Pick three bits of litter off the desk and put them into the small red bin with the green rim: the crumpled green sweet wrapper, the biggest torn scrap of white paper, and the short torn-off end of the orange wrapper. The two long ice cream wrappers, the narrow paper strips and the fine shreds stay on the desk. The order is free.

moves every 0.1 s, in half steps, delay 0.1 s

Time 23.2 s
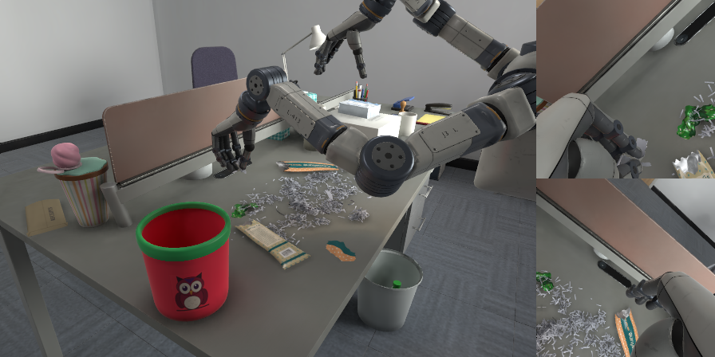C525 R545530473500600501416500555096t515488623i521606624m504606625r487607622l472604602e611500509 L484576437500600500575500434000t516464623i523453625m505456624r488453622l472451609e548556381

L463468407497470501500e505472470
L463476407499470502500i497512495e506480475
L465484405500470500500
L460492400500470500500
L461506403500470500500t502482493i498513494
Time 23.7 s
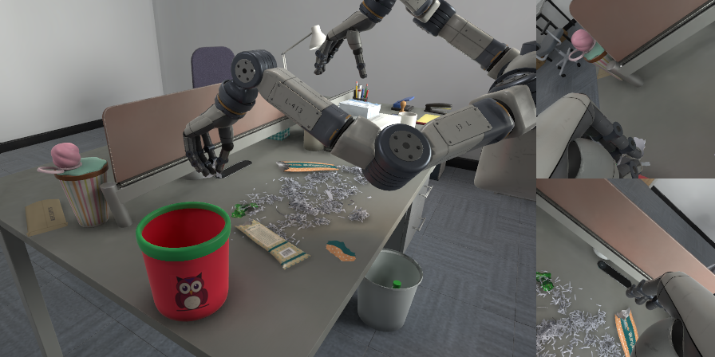C525 R545530473500600501416500555096t515488623i521606624m504606625r487607622l472604602e611500509 L473568411501600500591499459000t516465623i521453625m505456624r488453622l472451609e549549374

L466530411499470502500
L472554424499472502500
L480576448499482502500
L490588475
L496584491
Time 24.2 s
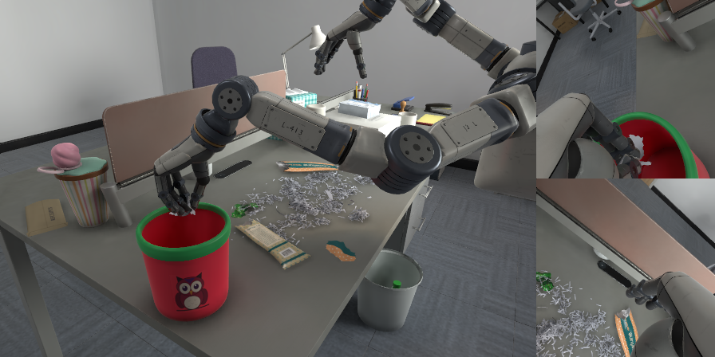C525 R545530473500600501416500555096t515488623i521606624m504606625r487607622l472604602e611500509 L465579389500600500598500482000t516464623i520452625m505456624r487453622l472451609e551549370

L498570499
L500554500
L502542501
L500520500
L500506500
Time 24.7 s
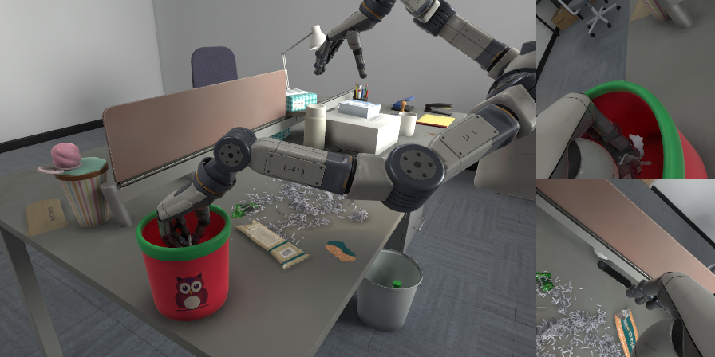C525 R545530473500600501416500555096t515488623i521606624m504606625r487607622l472604602e611500509 L464598388500600500598500482000t516464623i520452625m505456624r487453622l472451609e553556369

hold
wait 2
Li499513494
Lt501488496i500506497m499497500r500495500l500496501
Lt500499500i500492501m499486502r500491499l499489501
Lt498507502i499483502m499480502r499480502l500483501
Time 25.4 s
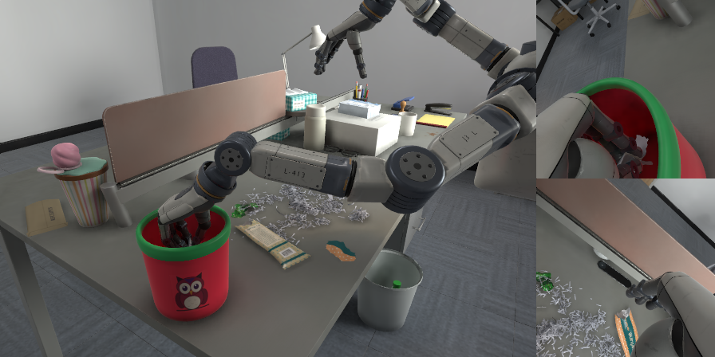C525 R545530473500600501416500555096t515488623i521606624m504606625r487607622l472604602e611500509 L464598388500600500598500482000t517464623i523453625m505456624r488452622l472450609e553556369

Lt499510502i499483500m500482501r500486500l500488500
Li499489500m500490500r500491500l500492499
Lt500503500m500497500l501496499
hold
hold
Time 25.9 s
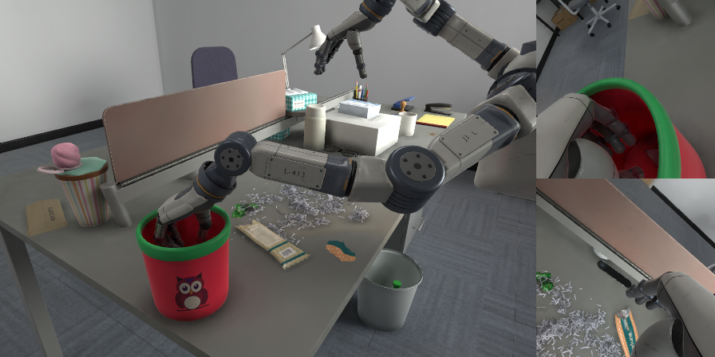C525 R545530473500600501416500555096t515488623i521606624m504606625r487607622l472604602e611500509 L464598388500600500598500482022t515472624i521434626m504434625r487434622l472433609e553556369

hold
hold
hold
hold
L500470500t500512500i500489500m500488500r500488500l500489500
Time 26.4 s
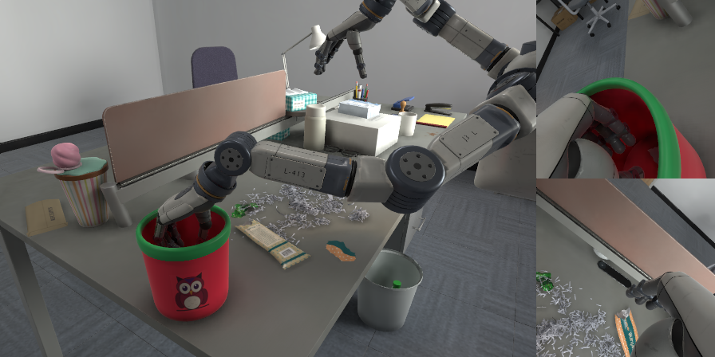C525 R545530473500600501416500555096t515488623i521606624m504606625r487607622l472604602e611500509 L464598388500600500598500482022t515472624i521434626m504435625r487434622l473432609e553556369

L500438500t500513500i500488500
L502414501500506500500m500490500l500490500
L509408505500512500500t500504500
L529410513500522500500
L553420521500530500500
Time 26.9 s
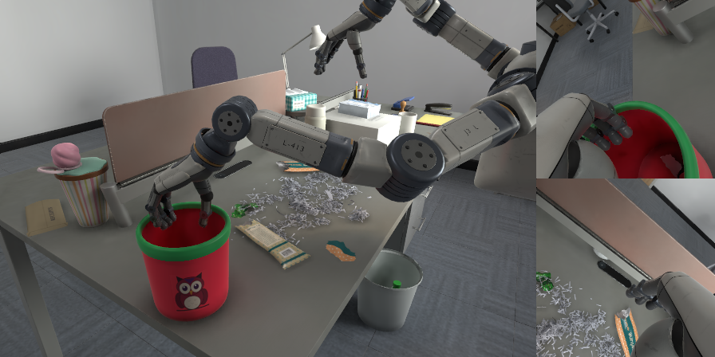C525 R545530473500600501416500555096t515488623i521606624m504606625r487607622l472604602e611500509 L465581388500600500598500478047t515484624i521422626m504423626r487422622l472420609e552550369

L575450530500532500500e532482445
L592482538501532498500
L600506543499534497500e563458421
L598520544498534499500e568412424
L598534547501534498500e565378444
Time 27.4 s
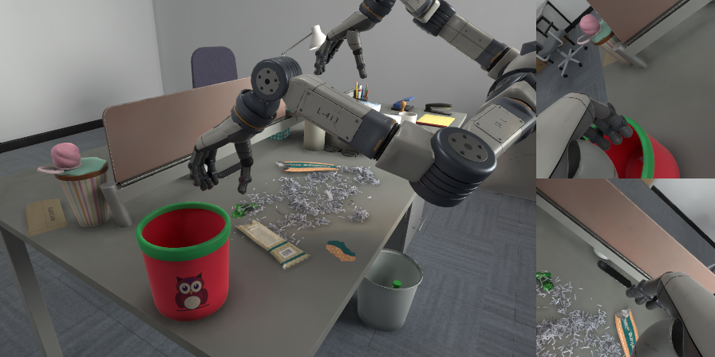C525 R545531473500600501416500555096t515488623i521606624m504606625r487607622l472604602e611500509 L485570396499600499587500451047t515484624i521422626m504422626r487422622l472419609e562543353

L598544544502534497500e558384467
L592554538502532497500e542422486
L588560533502532497500
L585564534502532497500
L584564535501532498500
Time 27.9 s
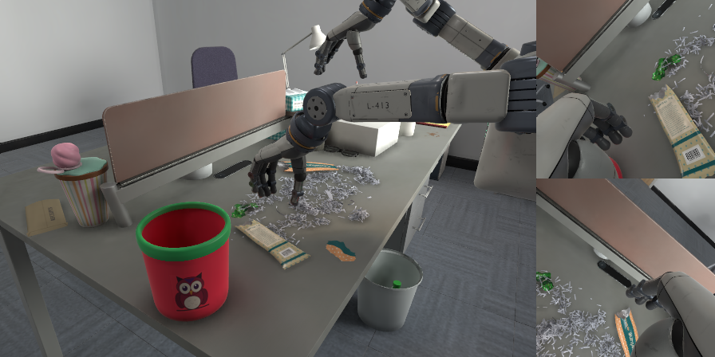C525 R545531473500600501416500555096t515488623i521606624m504606625r487607622l472604602e611500509 L511582407500600499567499426047t515484624i521422626m504422626r487422622l472419609e575519345

L582564534500532500500
L580562531500530500500
L574556529501528498500
L566550527499526497500
L552540523500520500500
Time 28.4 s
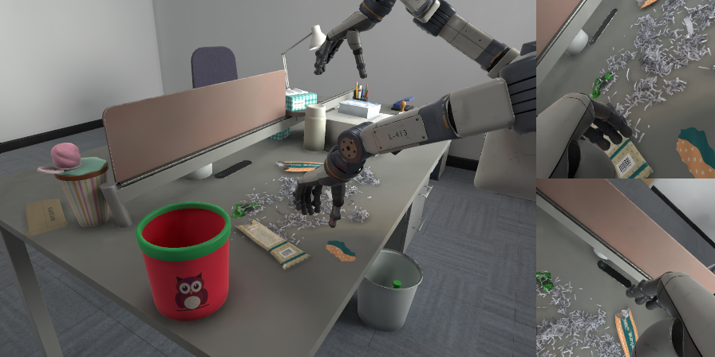C525 R545530473500600501416500555096t515488623i521606624m504606625r487607622l472604602e611500509 L533599415500600499543500410047t515484624i521422626m504422626r487422622l472419609e576519344

L542532516500516500500
L524518510501510498500
hold
hold
L500500500
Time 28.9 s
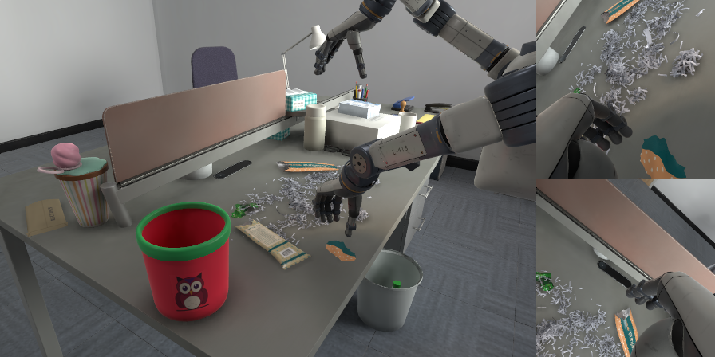C525 R545530473500600501416500555096t515488623i521606624m504606625r487607622l472604602e611500509 L542606419500600500531500405047t515484624i521422626m504422626r487422622l472419609e574522345

hold
L500504500
L502522501
L503542502500502500500
L503550502
L503550502499502502500
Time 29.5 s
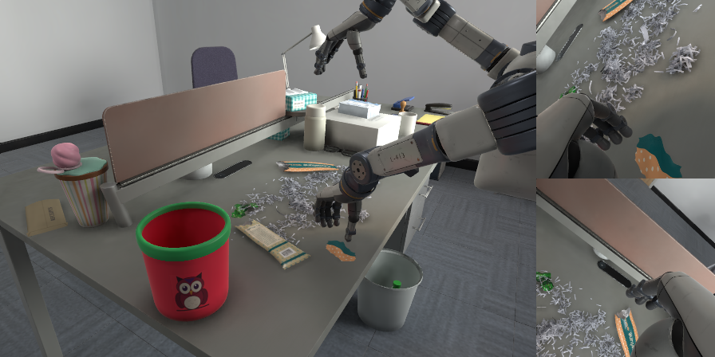C525 R545530473500600501416500555096t515488623i521606624m504606625r487607622l472604602e611500509 L543610419501600500531500405047t515484624i521422626m504422626r487422622l472419609e572525345

L503544502
L503536502
L502528501
L500522500
L501516498
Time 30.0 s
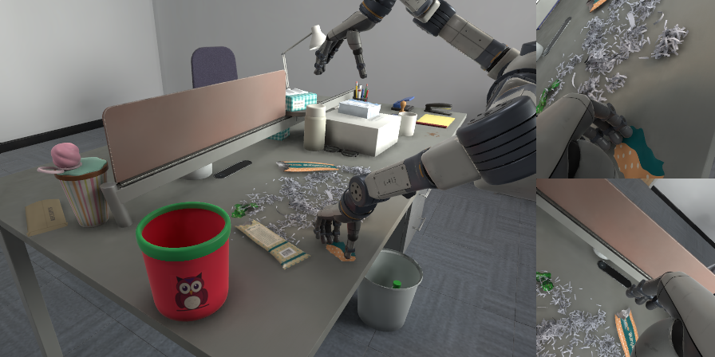C525 R545530473500600501416500555096t515488623i521606624m504606625r487607622l472604602e611500509 L544621420500600500530500405047t515484624i521423626m504423625r487422622l472419609e570534346

L502514497
L502512497
L500508496i501497500m500498500
hold
Li501497500m500498500
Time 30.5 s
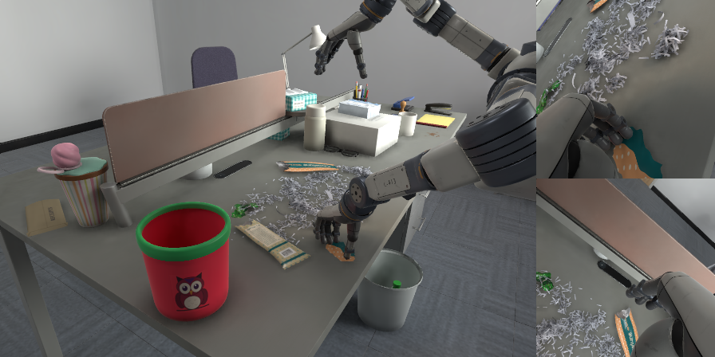C525 R546531473500600501416500555096t515488623i521606624m504606625r487607622l472604602e611500509 L543621420499600500530500405046t515484624i521424625m504423625r487422622l472419609e570534346

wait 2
Li500497501
Lt500500501
Lt500495501i500504501m500504501r500506500l500505500
Lt500495500i500505500
L501508498t500495500i500506500m500505500r500506500l500505500
L502506497t500494500i500507500m500506500r500506500l500505500
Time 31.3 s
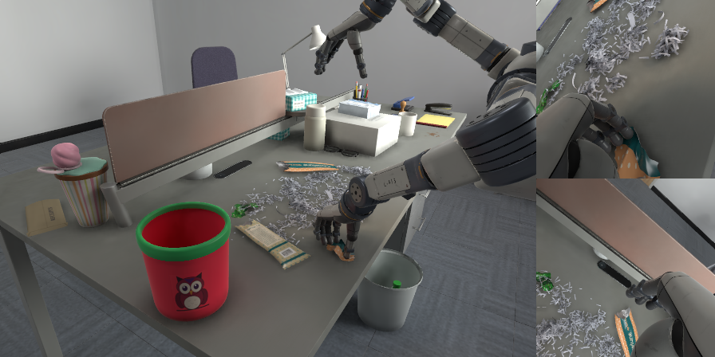C525 R546530473500600501416500555096t515488623i521606624m504606625r487607622l472604602e611500509 L543621420499600500530500405043t515483625i521425626m504425626r487427622l472424609e570534346

Lm500505500r500506500l500505500
L501508498t500494500i500507500m500505500r500506500l500505500
Lt500493500i500507500m500505500r500506500l500505500
Lt500492499i500507499m500505500r500506500l500505500
Lt500492499i500508499m500505500r500506499l500505500
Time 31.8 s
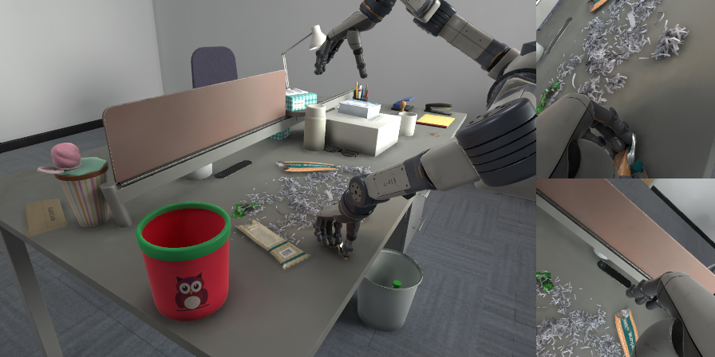C525 R546530473500600501416500555096t515488623i521606624m504606625r487607622l472604602e611500509 L543621421499600500530500405030t515478625i521433626m504433625r487437622l472432609e570534346

L502506497t500491499i500507499m500505500r500506499l500505500
Lm500505500r500506500l500505500
L501506498t501493500i500505500m500505500r500505500l500505500
Lt501493499i500504500m500505500r500505500l500505500
L500508500t501493499i500505500m500505500r500506500l501505500
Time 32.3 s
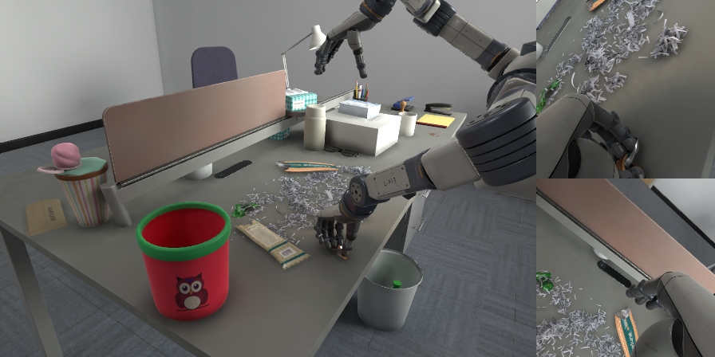C525 R546530473500600501416500555096t515488623i521606624m504606625r487607622l472604602e611500509 L544621420500600499530499405015t514471625i521441625m504441625r487445622l472440609e570534346

L500508500t501492499i500505500m500505500r500505500l501505500
Li500505500m500505500r500505500l500505500
L501506498t500493500i500505500m500505500l500505500
Lt500493500i500505500m500505500l500505500
Lt500492500i500506499m500505500l500504500
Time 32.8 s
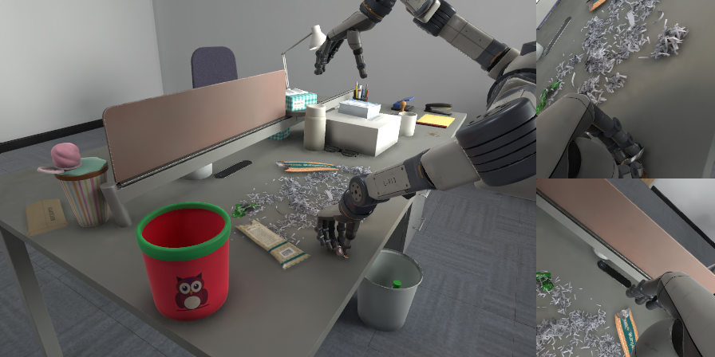C525 R546530473500600501416500555096t515488623i521606624m504606625r487607622l472604602e611500509 L544621420499600499530500405004t515467625i521448626m504448626r487453622l472447609e570534346

Lt500490499m500505499l500503500
L499500497t500489498i500502499m500502499
L498488496t501484495i499506498m500504498
L497470498t502477491i498511495m500506496
L495454497t503472488i498515494m500509496
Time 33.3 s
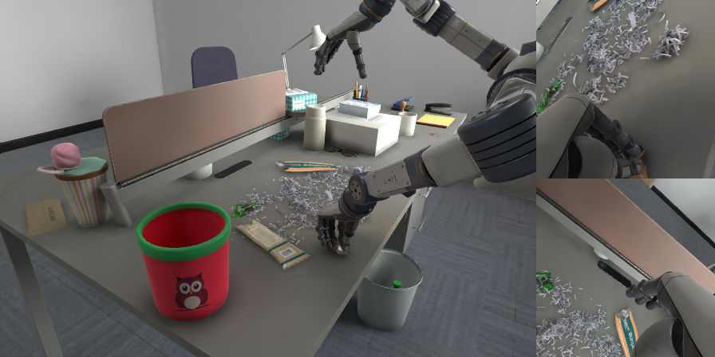C525 R545531473500600501416500555096t515488623i521606624m504606625r487607622l472604602e611500509 L543619420500600499530499405000t515463626i521449626m504449626r487453622l472451609e570532346

L494444494
L494440494
L495452497i500516493
Lt504473489
hold
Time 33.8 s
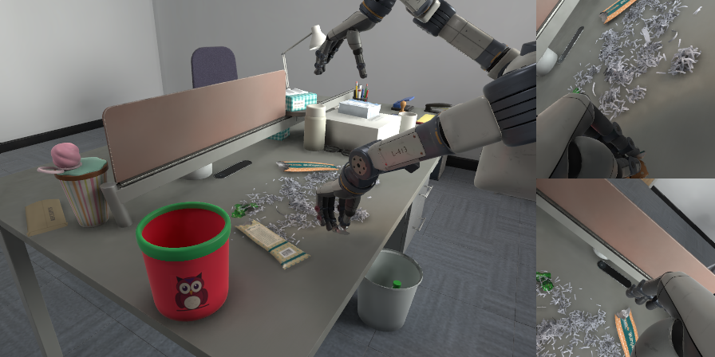C525 R545530473500600501416500555096t515488623i521606624m504606625r487607622l472604602e611500509 L542606419500600499530499405000t515462625i522450625m502451626r487453622l472451609e574522345

L500502500
L500500500
hold
L489490495500498500500
L469474486498494503500
L450458478497492505500
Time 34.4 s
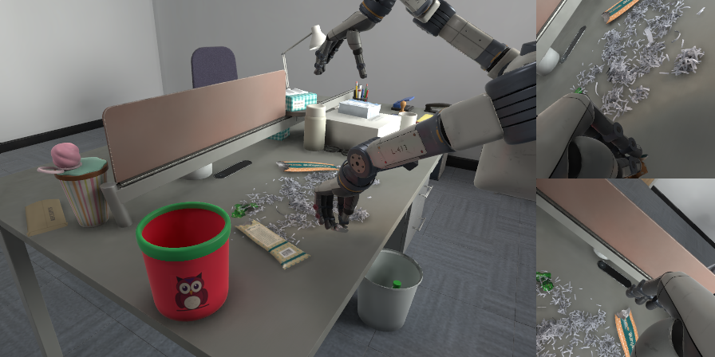C525 R545530473500600501416500555096t515488623i521606624m504606625r487607622l472604602e611500509 L540604418500600499531499405000t515462625i523451625m502451626r487453622l472451609e574521345

L439450474497490505500
L431444471496490507500
L427440466495490509500
L425438465495488509500
L424438467497488508500
